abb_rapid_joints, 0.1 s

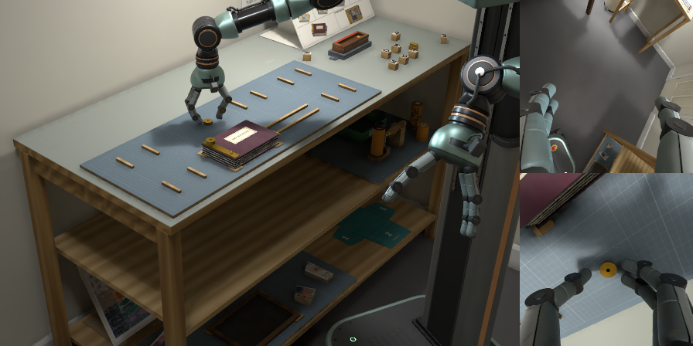R joints 10 29 59 30 -73 -10, 430 -485 36, 0 0 -100, 100 -9 0, 39, tips 0 -29 145, 12 28 146, -12 27 146. L joints -40 70 138 7 -70 -143, 380 409 282, 55 31 -77, 80 -44 40, 126, tips 0 75 145, 12 -74 147, -12 -74 147. Torso joints 930. Base. Camera 1074 1240 1008, -36 -77 -53, -91 41 1
T_ROB_R: MoveAbsJ [10.2,29.1,58.6,30.1,-72.8,-10.4], vmax, fine, tool0;
T_ROB_R: g_MoveTo 39.1;
T_ROB_R: Set_thumb [0.0,-28.5,145.2];
T_ROB_R: Set_index [11.5,28.0,146.3];
T_ROB_R: Set_middle [-11.5,27.3,146.1];
T_ROB_L: MoveAbsJ [-40.1,70.3,138.3,7.1,-70.2,-143.3], vmax, fine, tool0;
T_ROB_L: g_MoveTo 126.1;
T_ROB_L: Set_thumb [0.0,75.1,145.4];
T_ROB_L: Set_index [11.5,-74.1,146.5];
T_ROB_L: Set_middle [-11.5,-74.1,146.5];
Set_torso [930.4];
Set_base [0.0,0.0,0.0];

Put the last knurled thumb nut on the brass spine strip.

T_ROB_R: MoveAbsJ [11.0,28.3,56.0,29.4,-70.7,-11.0], vmax, fine, tool0;
T_ROB_R: g_MoveTo 39.0;
T_ROB_R: Set_thumb [0.0,-28.6,145.2];
T_ROB_R: Set_index [11.5,27.9,146.3];
T_ROB_R: Set_middle [-11.5,27.1,146.1];
T_ROB_L: MoveAbsJ [-40.2,70.4,138.3,7.0,-70.2,-143.1], vmax, fine, tool0;
Set_base [0.1,0.0,0.0];
